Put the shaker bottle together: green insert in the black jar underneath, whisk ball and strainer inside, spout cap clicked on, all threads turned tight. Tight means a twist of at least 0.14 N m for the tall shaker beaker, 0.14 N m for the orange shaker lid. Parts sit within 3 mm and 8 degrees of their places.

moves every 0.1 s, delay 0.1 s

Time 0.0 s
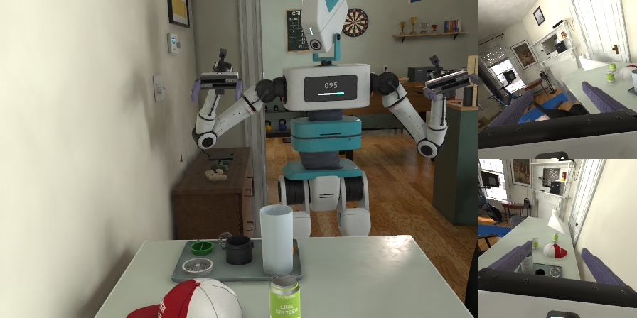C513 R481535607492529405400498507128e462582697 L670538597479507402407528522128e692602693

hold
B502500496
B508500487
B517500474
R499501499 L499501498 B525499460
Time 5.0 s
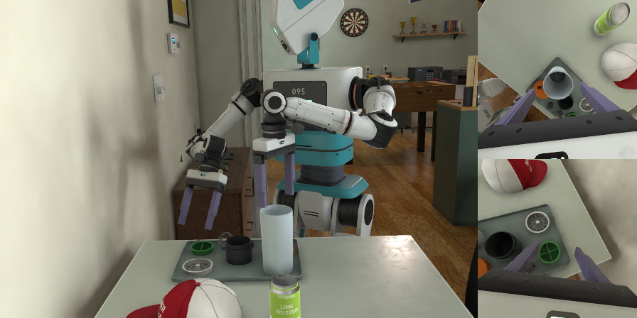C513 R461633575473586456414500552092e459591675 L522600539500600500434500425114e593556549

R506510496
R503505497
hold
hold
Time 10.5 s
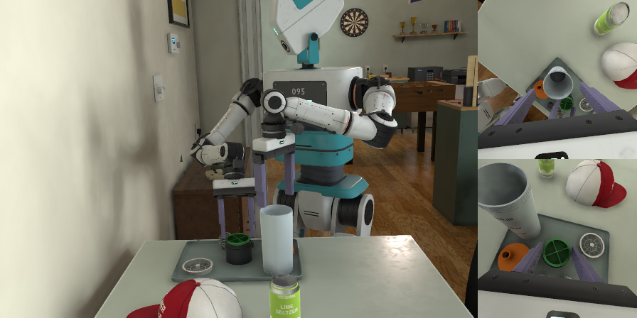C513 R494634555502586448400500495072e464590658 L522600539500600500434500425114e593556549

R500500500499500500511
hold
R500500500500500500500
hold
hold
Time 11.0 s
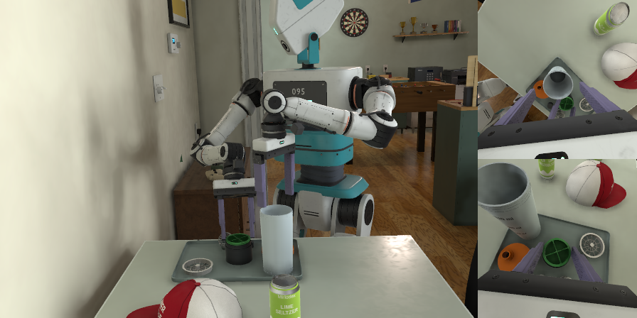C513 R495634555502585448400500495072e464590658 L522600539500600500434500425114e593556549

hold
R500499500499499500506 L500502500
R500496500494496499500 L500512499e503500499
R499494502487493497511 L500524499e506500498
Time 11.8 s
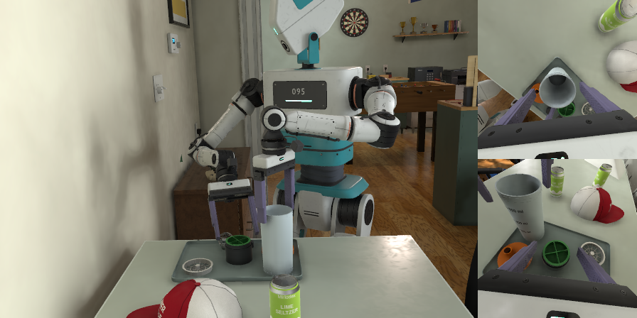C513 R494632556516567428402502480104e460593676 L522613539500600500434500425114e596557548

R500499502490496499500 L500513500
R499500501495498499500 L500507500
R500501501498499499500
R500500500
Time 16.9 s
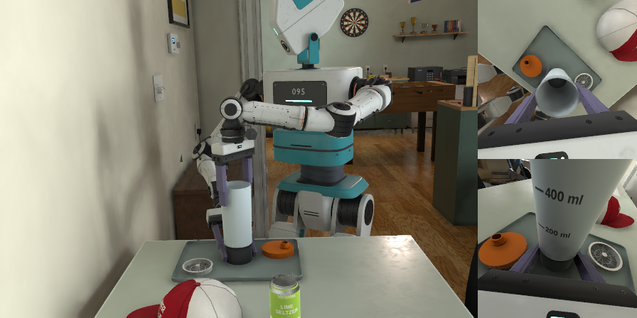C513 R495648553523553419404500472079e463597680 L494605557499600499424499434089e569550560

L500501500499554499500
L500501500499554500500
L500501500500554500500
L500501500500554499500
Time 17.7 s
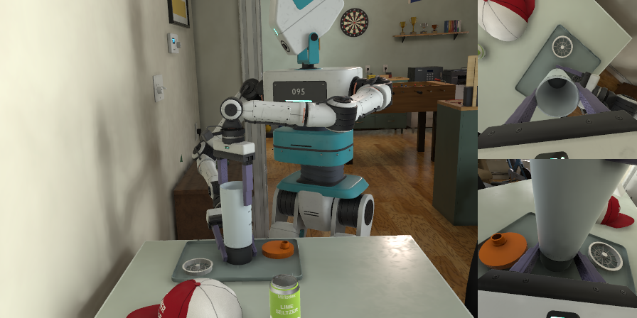C513 R496648554524553419404500472079e463597680 L494606557499600499440500580089e570546559

L501501500499554499500
L501501499498554499500
L500501499498554499500
L500501499498554499500
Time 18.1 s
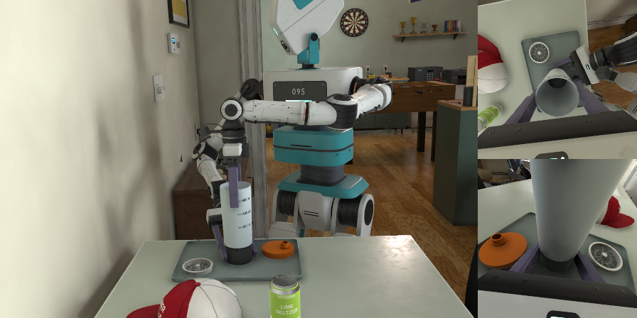C513 R496648553524553418404500472079e463597680 L494606557499600500518500598089e570545558

L500501499498554499500
L499501499499554500500
L499501500499552500500
L499501500499539500500
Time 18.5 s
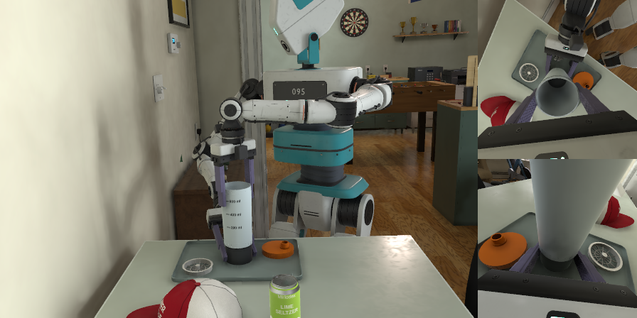C513 R496648553523553419404500472079e463597680 L495606557500600499584500554089e570544558

L499501500499525500500
L499501500500519500500
L500501500500518501500
L500501500500518501500e500505499
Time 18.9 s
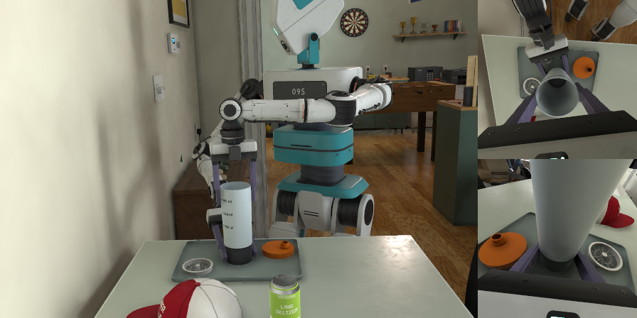C513 R495648553523553419404500472079e463597680 L494606557500600499600500507089e570543558

L500501500500518500500
L499501500500517500500
L500501500500517500500
L500501500500518500500
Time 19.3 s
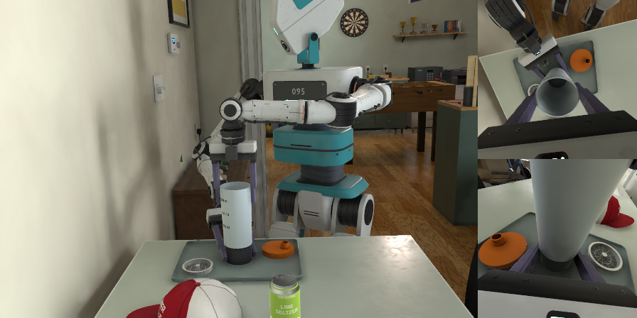C513 R495648553523553419404500472079e463597680 L494606557500600499598500480089e569544558

L500501500500518500500
L500501500500517500500
L500501500500520500500
L500501500500533500500
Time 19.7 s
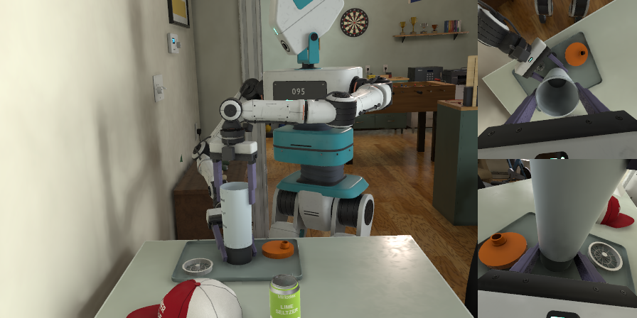C513 R495648553523553419404500472079e463597680 L494606557500600499591500458089e570543558

L500501500499544500500
L500501500499537500500
L500501500500525499500
L500501500500519499500
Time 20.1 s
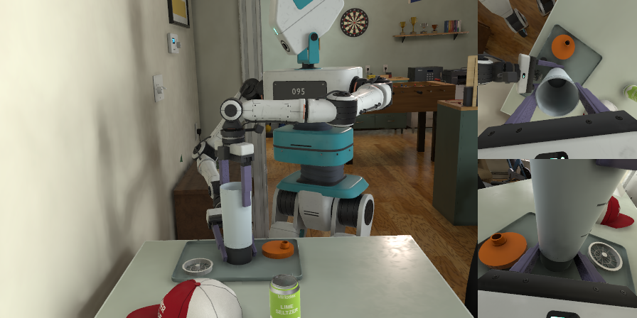C513 R495648554523553419404500472079e463597680 L494606557499600499553499415089e570543558

L501501500499518500500
L501501500499518500500
L500501499501516498511
R500500500 L500502499501510498500
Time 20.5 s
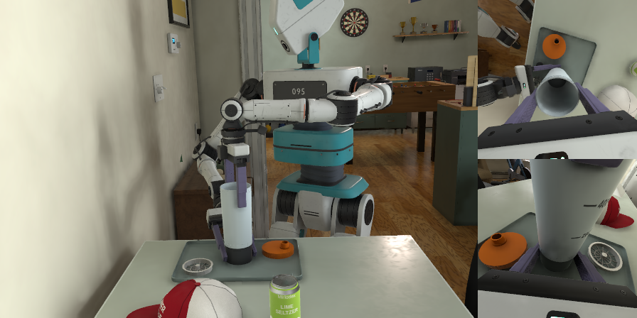C513 R495648554523553418404500472079e464597681 L494606557499600499530499405089e570543558

L500501500
hold
hold
hold
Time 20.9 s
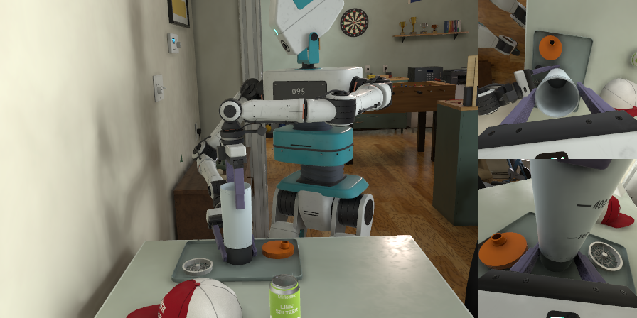C513 R496648554524553419404500472079e463597680 L494607557500600500522500402100e569543559

L500500500500496500500
L500500500500479500500
L500500500500461500500
L500500500499453500500
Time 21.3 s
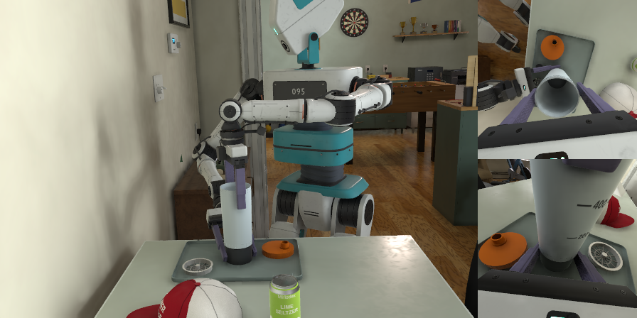C513 R495648554524553419404500472079e463597680 L494607557500600500535500406100e569543559

L500500500499451501500
L500500501500451501500
L500500500501451500500
L500500500500451500500
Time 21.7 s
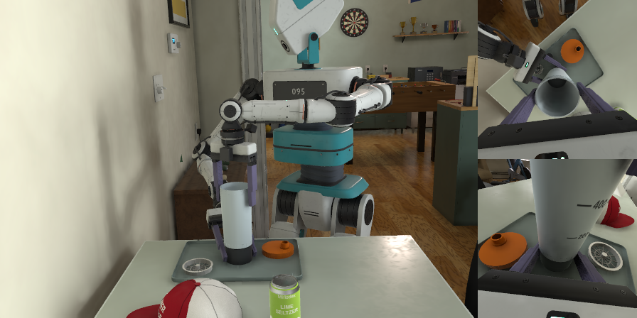C513 R495648554524553419404500472079e463597680 L494607557500600499588500453100e569543558

L500500500500453500500
L500500500500464501500
L500500500500477501500
L500500500500483500500
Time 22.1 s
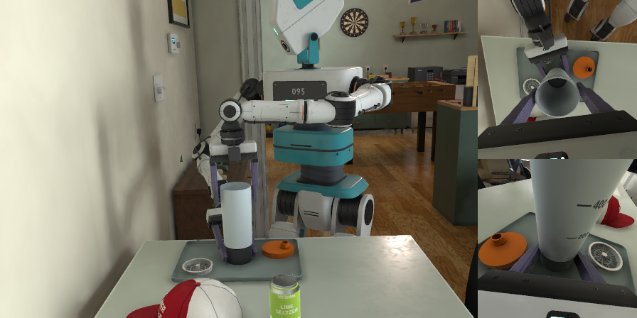C513 R495648554524553419404500472079e463597680 L494607557500600499598500522100e570543558

L500500500500484500500e498504501
L500500501500484500500
L500500500500484500500
L500500500500484500500
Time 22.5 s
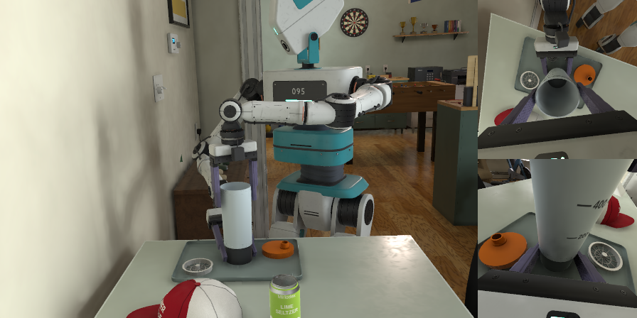C513 R495648554524553419404500472079e463597680 L494607557500600500590500543100e569545559

L500500500500484500500
L500500500500484500500
L500500500500484500500
L500500500500484500500
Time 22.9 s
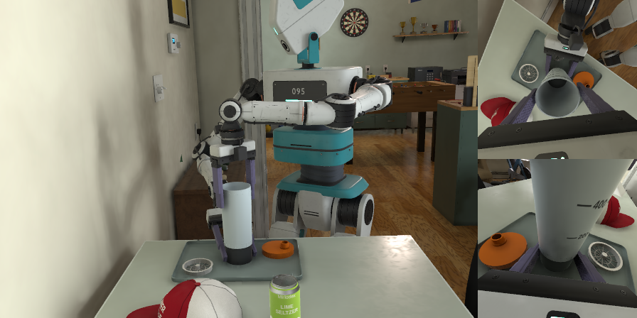C513 R495648554524553419404500472079e463597680 L494607557500600500577500564100e569545559

L500500500500482500500
L500500500500471500500
L500500500500458500500
L500500500499452500500
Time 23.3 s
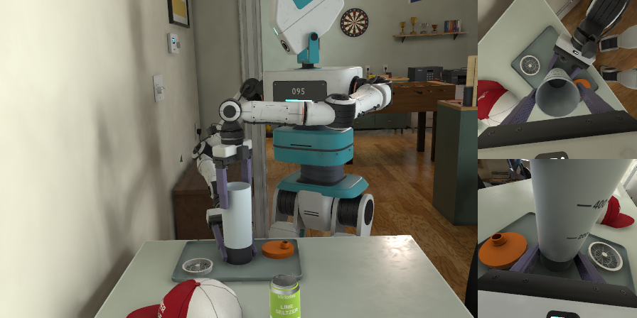C513 R495648554524553419404500472079e463597680 L494607557500600500552500585100e569545559

L500500500499454501500
L500500500500472501500
L501500500500490500500
hold
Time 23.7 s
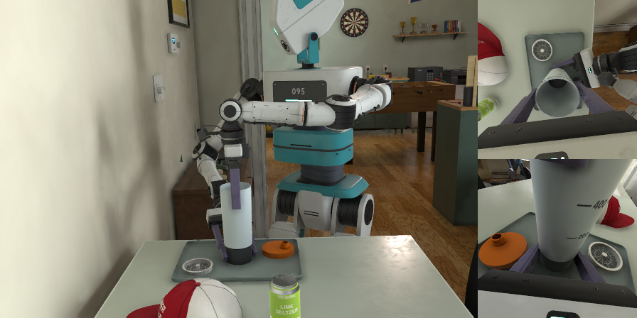C513 R496648554524553419404500472079e463597680 L494607557500600499494501600100e569546559

L500500500500501500477
hold
hold
hold
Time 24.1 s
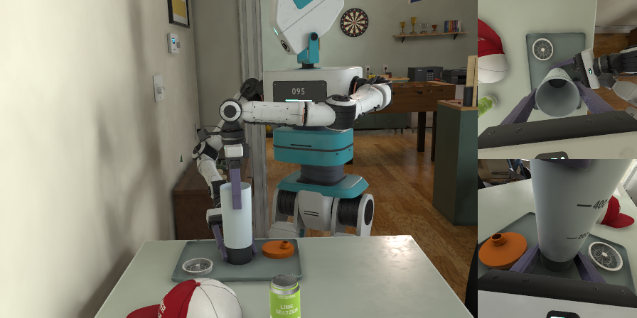C513 R496648554524553419404500472079e463597680 L494607557500600499493501600100e569546559

hold
hold
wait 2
L500500500500520500500
L500500500500540500500
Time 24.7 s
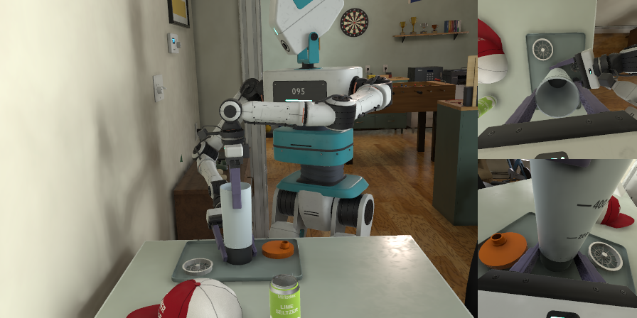C513 R496648554524553419404500472079e463597680 L494607557500600499493501600088e569546559

L500500500500546500500
L500500500500547499500
L500500500500547499500
L500500500500547499500
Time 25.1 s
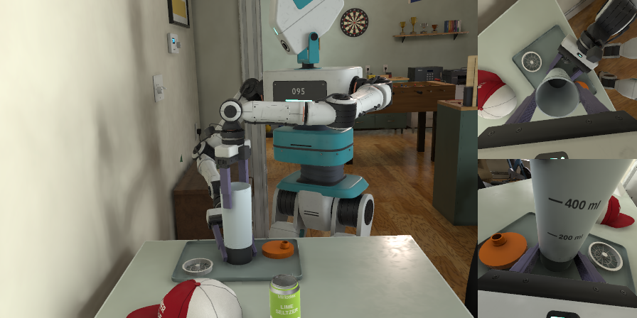C513 R496648554524553419404500472079e463597680 L494607557500600499555501583088e569545559

L500500500500547499500
L500500500500545499500
L500500500500534499500
L501500500500522499500
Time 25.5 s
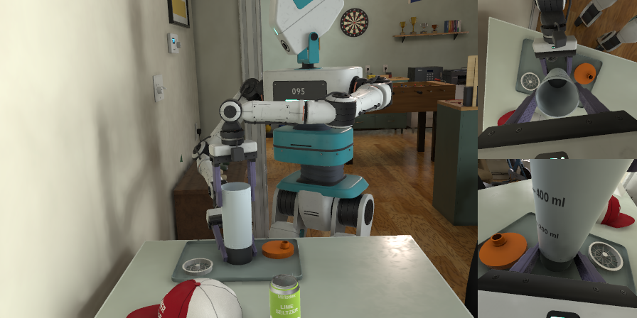C513 R496648553524553419404501472079e463597680 L494607557500600499596500527088e569544559

L501500500500517499500
L501500500500516499500
L501500500500515499500
L501500500500517499500
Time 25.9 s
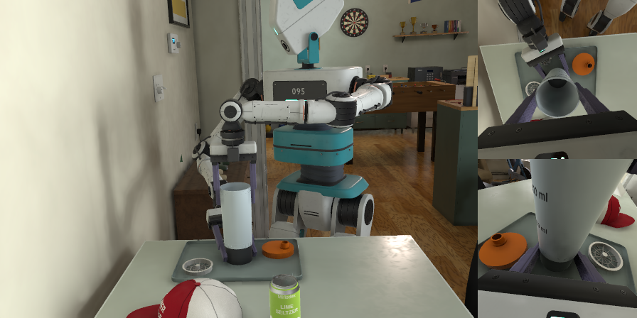C513 R496648553524553419404500472079e463597680 L494607557500600500600500498088e570543558

L500500500500529499500
L500500500500540499500
L500500500499538499500
L501500500499531499500
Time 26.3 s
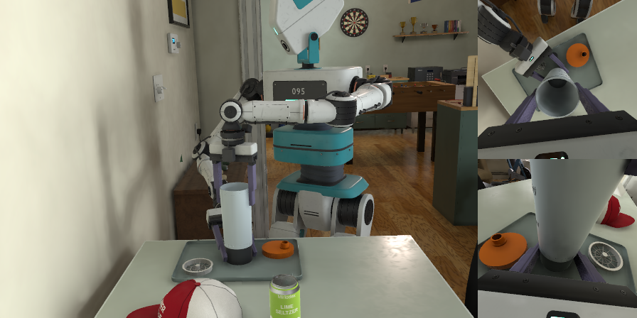C513 R496648553524553419404501472079e463597680 L494607557499600500590500456088e570543558

L501500500500524499500
L501500500500518499500
L501500500499512499500
L500500500499506499500
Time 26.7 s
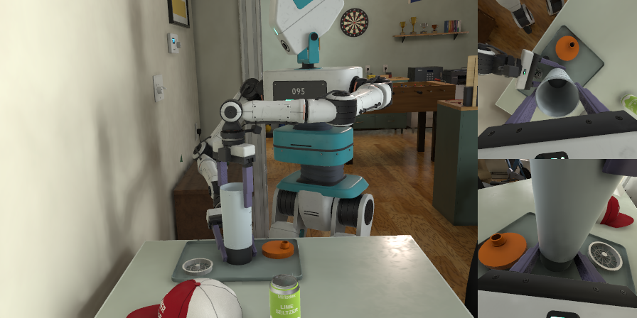C513 R495648553523553418404500473079e464598681 L494607557499600500568501426088e570543558

L500500500499504499500
L500500500499504499500
L501500500499504499500
R500500500500500500500 L500500500500500500500
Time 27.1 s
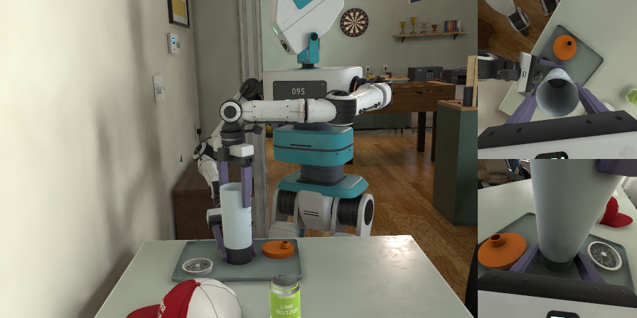C513 R495648553522553418403500474079e464598681 L494607557500600500563500422088e570543558

hold
hold
hold
hold
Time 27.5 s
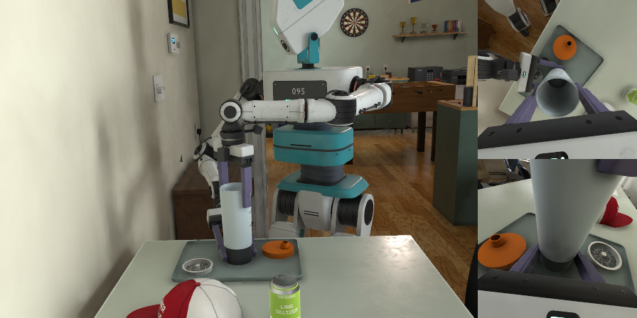C513 R495648553522553418403500474079e465598681 L494607557500600500563500422088e570543558

R500500500500500500527 L500500500500500500520
hold
hold
hold
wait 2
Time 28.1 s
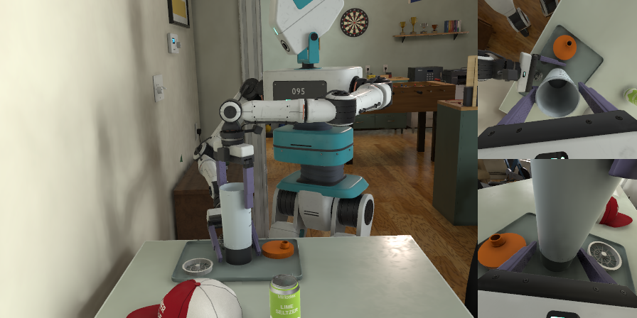C513 R495648553522553418403500474106e465598681 L494607557500600500563500422108e569543558

R499498502 L500497500
R497493511 L500486500
R494486521501500500494 L502474501501498501500
R491480531506502501500 L510466503504490504500
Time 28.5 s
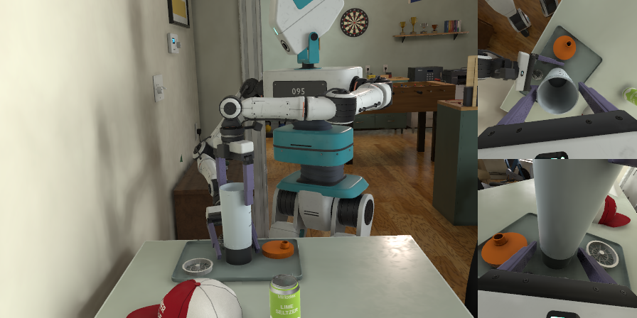C513 R494645557522553418403500474106e464598683 L494603557499600500563501423108e569541558

R489475536511505501483 L520467504508481508503
R488472538516508501500 L530479503513470511500
R486472535519509502488e484483501 L533493500519462513504
R484474524521510503500e485484480 L527499487524460512500
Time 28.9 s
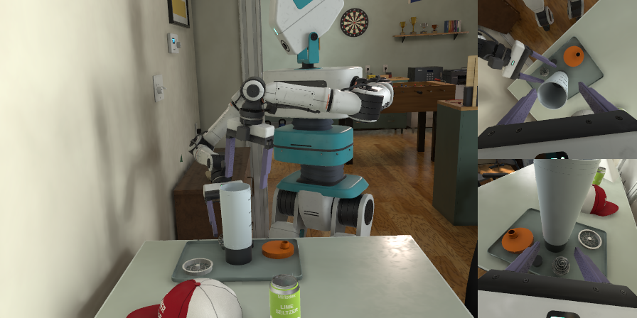C513 R488633574513570430401502485077e457591693 L506591558480597514587524458108e593542547

R485479513521511503496e491488465 L516502475528461510506
R490494505516509503500 L507509472531462508500
R496509502510506502500 L501518475532464506500
R499512501506503501500 L498528485534467504500
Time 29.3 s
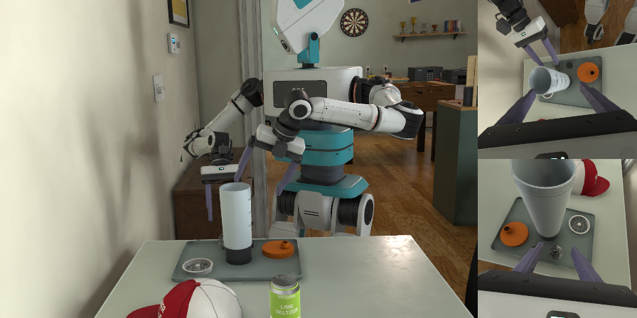C513 R484630578501585447400501498073e455589682 L510595548453581535588539526114e612554545

R499507500503501501500 L497536493536469502503
L497538498535474501500
L497534501531479500500
L498525502523485500500
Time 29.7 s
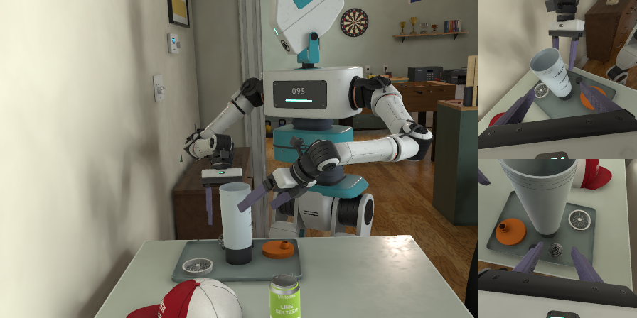C513 R483631578500586449400500499073e456589680 L509609546436560548569517570117e617566549

L499516501515491500500
L499509500508496500500
L499505501504498499500
L500502501
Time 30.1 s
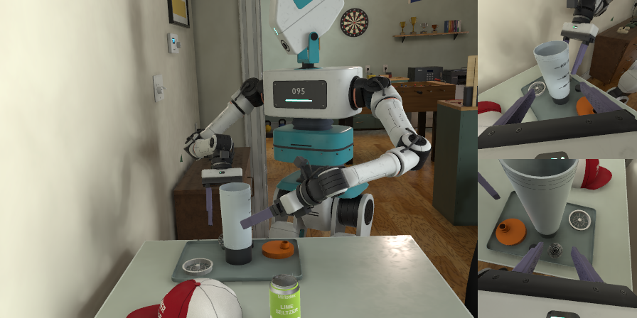C513 R484631578500586449400500499073e456589680 L508615546430550552560500580117e618574552

hold
hold
hold
R500510499 L489505508
R500520499 L479510516
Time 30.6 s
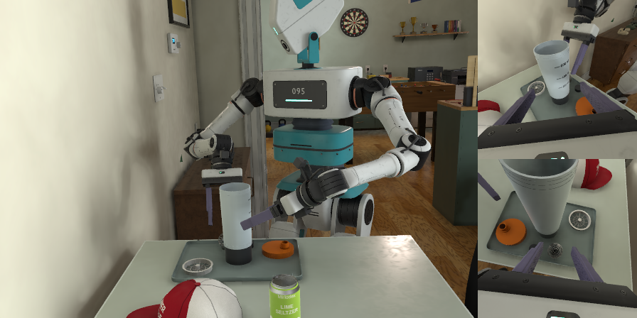C513 R484632578500586449400500499073e456589680 L508616547430550551559500580117e618574552

R500525499 L473513521
R500525498500501500500 L471512520
R501521499 L475511518
R500514500500500500500 L481509515
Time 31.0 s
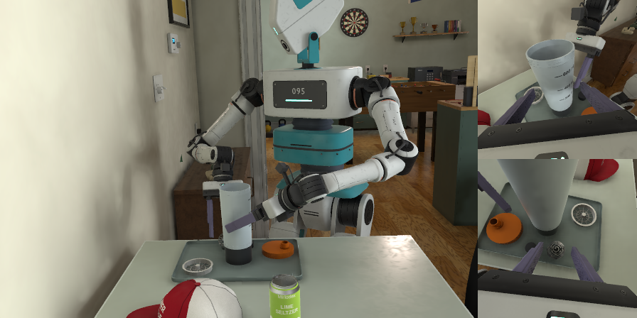C513 R484642577500586450400500500073e458592681 L496621556431550552560500580117e610577554

R500508500 L488505509
R500505500 L493503505
hold
hold
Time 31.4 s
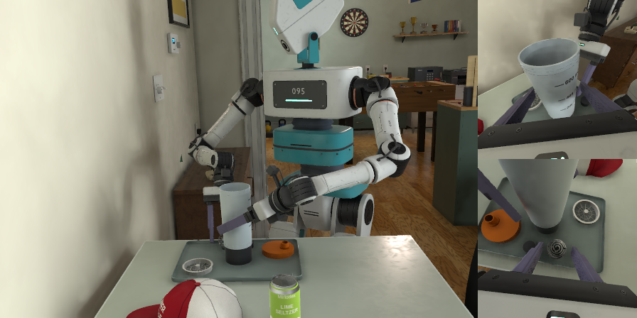C513 R484646577500586450400500500073e459593682 L491623559431550552560500580117e606579555

L500500500500500501460
L500500500501500500460
L500500500501500500460
hold
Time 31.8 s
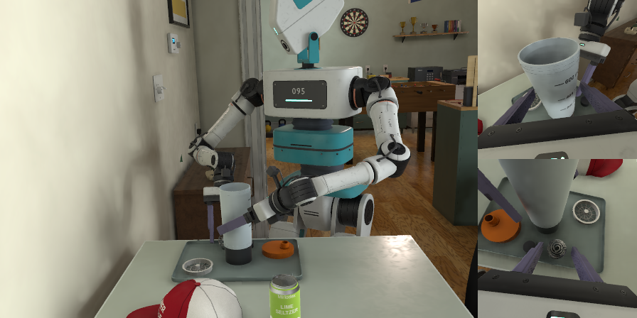C513 R484646577500586450400500500073e459593682 L491623559431550552560500580117e606579556

hold
L500500500500500500475
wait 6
R500500500500500500471
hold
hold
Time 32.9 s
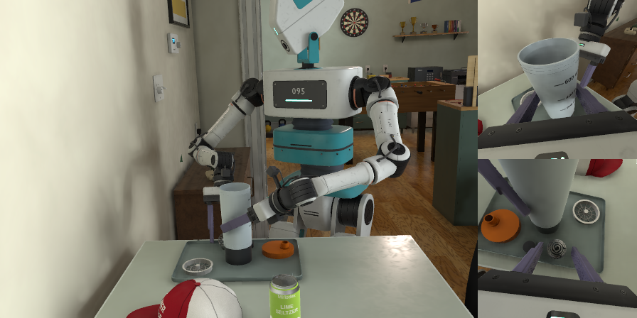C513 R484646577500586450400500500073e459593682 L491623559430550552560500580085e606579556

hold
hold
hold
R499494501499499500500 L500493500498500500500
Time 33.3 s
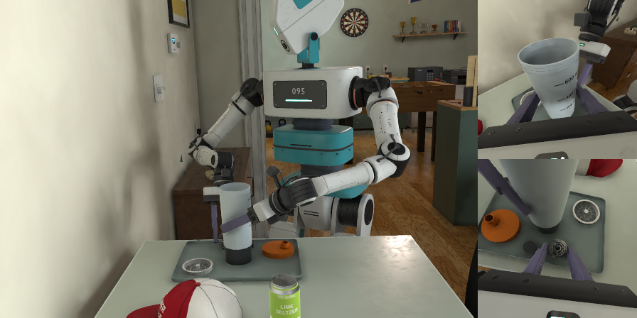C513 R484646577500586450400500500048e459593682 L491623559430550552560500580085e606579556

R499482504498498499493 L500482499496500499500
R497469510494495498504 L500480497487499497500
R495460517490492497500 L501490495475497494500
R494455521486490496500 L502500494467497491500
